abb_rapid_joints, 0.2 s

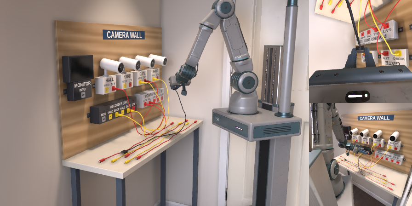R joints 13 14 -4 144 91 -59 -27, 326 -280 275, -7 -88 -47, 100 -7 -2, 20. Torso joints 538. Base. Camera 1076 1418 542, -34 -92 -19, -94 35 0
MoveAbsJ [13.2,13.5,-3.6,144.0,91.0,-58.8,-26.9], vmax, fine, tool0;
g_MoveTo 19.8;
Set_torso [538.1];
Set_base [0.0,0.0,0.0];

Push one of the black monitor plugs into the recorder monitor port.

MoveAbsJ [8.8,14.5,-0.1,142.2,92.1,-59.8,-27.1], vmax, fine, tool0;
g_MoveTo 0.0;
